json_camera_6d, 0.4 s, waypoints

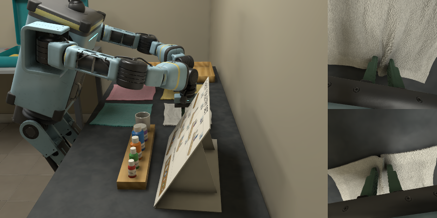R 104 51 1398, 3 91 40, -100 1 3, 20. L 106 -25 1571, 4 92 38, -100 3 4, 21. Base. Camera 624, -2 -92 -40
{"right": {"position": [0.104, 0.051, 1.398], "rotation": [-0.026, 0.404, -0.914, -0.999, 0.013, 0.034], "gripper": 0.020}, "left": {"position": [0.106, -0.025, 1.571], "rotation": [-0.029, 0.384, -0.923, -0.999, 0.026, 0.042], "gripper": 0.021}, "base": [0.000, 0.000, 0.000]}

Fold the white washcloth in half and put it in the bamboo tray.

{"right": {"position": [0.104, 0.055, 1.399], "rotation": [-0.026, 0.404, -0.914, -0.999, 0.010, 0.033], "gripper": 0.014}, "left": {"position": [0.107, -0.021, 1.573], "rotation": [-0.026, 0.392, -0.920, -0.999, 0.025, 0.039], "gripper": 0.014}, "base": [0.000, 0.000, 0.000]}
